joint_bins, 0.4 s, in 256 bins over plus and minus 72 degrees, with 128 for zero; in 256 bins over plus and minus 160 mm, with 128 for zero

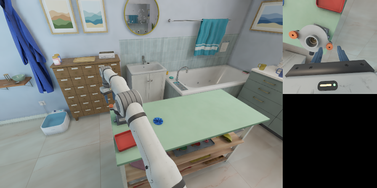R joints -16 59 37 0 84 166, 766 201 1063, 0 0 -100, -50 87 0, 47. Torso joints 547. Camera 11 131 1598, 81 -17 -55, -21 -98 0

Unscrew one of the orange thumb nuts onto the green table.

128 128 128 128 128 123 109 128
